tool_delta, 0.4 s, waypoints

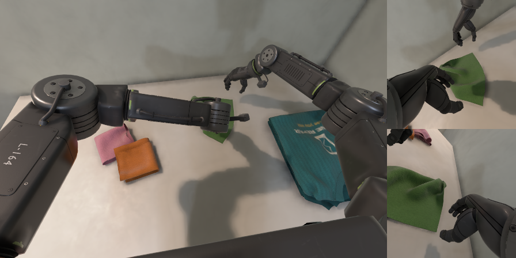R 171 507 565, 4 99 12, -92 -1 39, 42, tips 13 12 104, 18 67 105, 3 66 105, -11 67 102, -23 68 91. L 73 498 372, 17 99 4, 21 1 -98, 42, tips 13 -12 104, 17 -67 106, 3 -67 105, -11 -67 102, -23 -69 92. Base. Head -9 54. Camera 1398, 0 81 58, 100 0 0

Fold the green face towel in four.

R504508544501499497501t500500500i500500500m500500500r500500500l500500500 L525503558500500498501t500500500i500500500r500500500l500500500 B500500500
